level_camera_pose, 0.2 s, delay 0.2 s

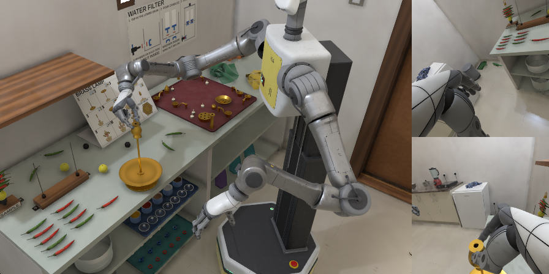R -265 887 1266, 51 74 -44, -63 -2 -77, 8, tips 16 34 133, 17 66 135, 7 49 67, -11 47 60. L 52 966 819, 0 100 0, 95 0 32, 104, tips 9 10 133, 25 -112 135, 7 -113 135, -11 -113 131. Base. Camera 1189, 1 60 80, 100 -2 0
R434722566551574456437498423008t500500500i500500500m500500500r500500500 L513742455500600500595500532104t500500500i500500500m500500500r500500500 B500500500

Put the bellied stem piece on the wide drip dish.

R434735567551574456437498423000t503538482i508461478m500499501r500499501 L513741455
